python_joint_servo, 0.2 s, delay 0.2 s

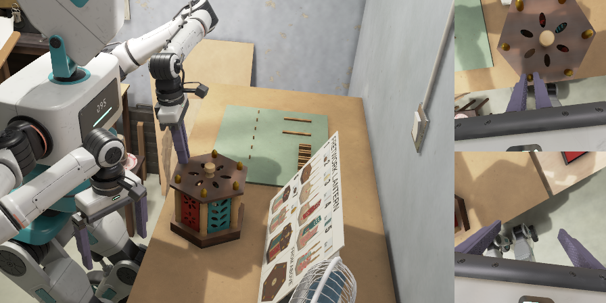R joints 99 74 -74 129 -72 107 -91, 319 -299 147, 0 0 -100, -50 -87 0, 128. L joints 122 19 -94 113 111 -87 100, 358 29 179, 17 3 -99, 14 -99 0, 15. Torso joints 267. Base. Camera 735 -1008 948, -20 80 -56, 96 27 4
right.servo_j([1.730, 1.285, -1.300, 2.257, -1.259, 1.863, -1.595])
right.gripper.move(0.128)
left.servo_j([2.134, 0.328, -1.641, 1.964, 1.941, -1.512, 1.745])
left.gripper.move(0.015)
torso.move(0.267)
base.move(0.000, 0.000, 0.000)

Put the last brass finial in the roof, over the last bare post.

right.servo_j([1.731, 1.285, -1.299, 2.257, -1.257, 1.864, -1.595])
left.servo_j([2.142, 0.329, -1.649, 1.978, 1.932, -1.498, 1.756])
left.gripper.move(0.000)
